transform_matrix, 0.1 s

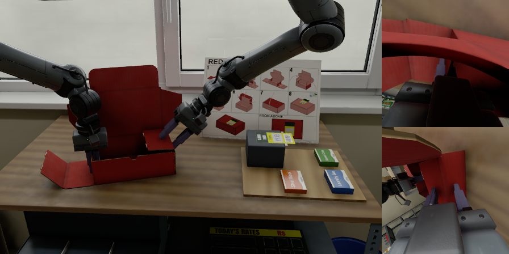R 344 -114 84, 5 71 -70, 5 -71 -71, 42. L 331 119 16, 0 0 -100, 7 -100 0, 7. Base. Camera -638 -26 561, 90 -15 -41, -16 -99 -1
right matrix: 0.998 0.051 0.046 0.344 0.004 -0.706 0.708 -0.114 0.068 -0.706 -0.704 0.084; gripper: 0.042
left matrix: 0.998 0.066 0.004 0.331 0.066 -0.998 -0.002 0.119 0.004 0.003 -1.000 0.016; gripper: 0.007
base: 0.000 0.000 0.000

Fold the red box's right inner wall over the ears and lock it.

right matrix: 0.990 0.057 0.132 0.341 -0.035 -0.796 0.604 -0.110 0.140 -0.603 -0.786 0.078; gripper: 0.038
left matrix: 0.998 0.069 0.002 0.329 0.069 -0.998 -0.002 0.121 0.002 0.002 -1.000 0.009; gripper: 0.000
